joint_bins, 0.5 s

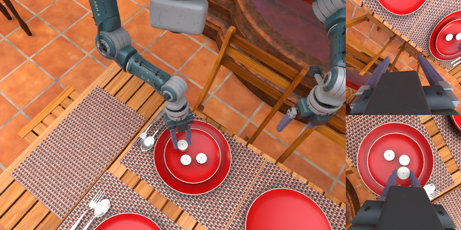R joints 23 4 -52 77 7 -71 38, 366 -18 794, 37 8 -93, 22 -98 0, 34. L joints 61 47 -60 75 69 -92 23, 397 296 941, 0 0 -100, 0 -100 0, 80. Torso joints 629. Camera 654 -75 1636, -42 4 -91, 9 100 0

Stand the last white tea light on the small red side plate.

132 107 122 91 120 147 131 77 128 128 128 128 128 128 128 255 128
